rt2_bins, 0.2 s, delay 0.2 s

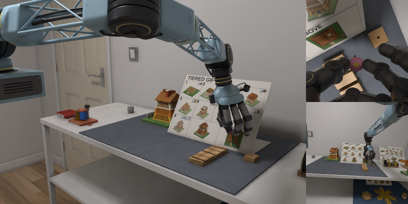R 699 -490 110, 13 -17 -98, -54 -84 7, 18, tips 0 -23 176, 30 43 178, 0 19 178, -30 -25 119. Camera -246 -942 443, 73 65 -22, 66 -75 -2

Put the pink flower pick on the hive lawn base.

0 128 166 128 127 126 128 249 128 128 128 128 128 128 128 128 128 128 128 128
